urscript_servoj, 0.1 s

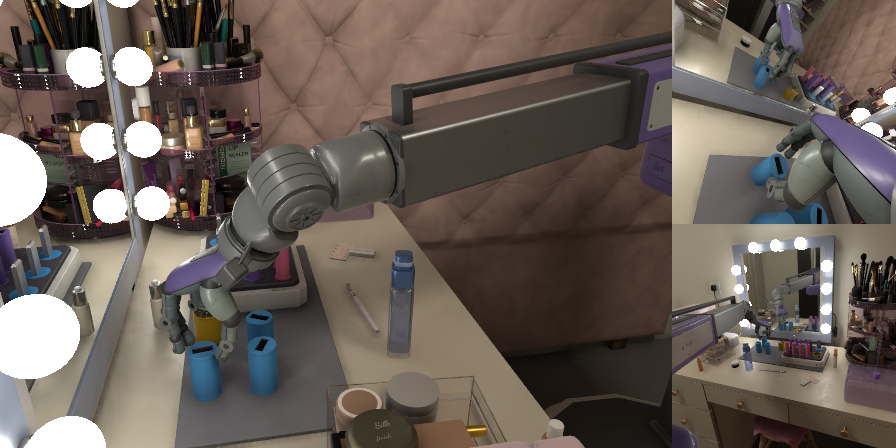R joints -19 84 306 -31 -62 59, 894 215 75, 0 0 -100, 87 -50 0, 37, tips 15 21 122, 24 73 123, 6 73 123, -9 31 79, -18 32 70. Torso joints 612. Camera 816 745 447, -13 -91 -40, -99 14 0
servoj([-0.3347, 1.4746, 0.306, -0.5439, -1.0804, 1.0253])
rq_move(154)
set_thumb([0.015, 0.021, 0.122])
set_index([0.024, 0.073, 0.123])
set_middle([0.006, 0.073, 0.123])
set_ring([-0.009, 0.031, 0.079])
set_little([-0.018, 0.032, 0.070])
set_torso([0.612])

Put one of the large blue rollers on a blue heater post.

servoj([-0.3348, 1.4645, 0.306, -0.5470, -1.0714, 1.0321])
rq_move(174)
set_thumb([0.015, 0.025, 0.122])
set_index([0.024, 0.069, 0.123])
set_middle([0.006, 0.067, 0.123])
set_ring([-0.009, 0.031, 0.078])
set_little([-0.018, 0.033, 0.070])
